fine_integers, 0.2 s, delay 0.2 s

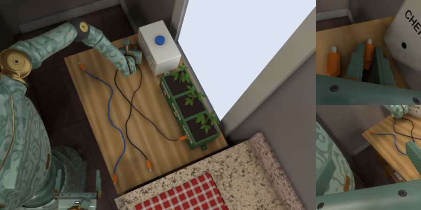R 295 -68 345, -11 95 -30, 98 6 -16, 110. L 430 618 17, 7 83 -55, 100 -8 0, 15. Base. Camera 458 -247 1460, 7 36 -93, 100 4 9
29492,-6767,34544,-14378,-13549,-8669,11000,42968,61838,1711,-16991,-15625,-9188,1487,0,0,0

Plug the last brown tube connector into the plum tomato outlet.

29491,-6794,34545,-14376,-13550,-8672,11000,43555,59708,4193,-18864,-13985,-10308,0,-17,-2,1
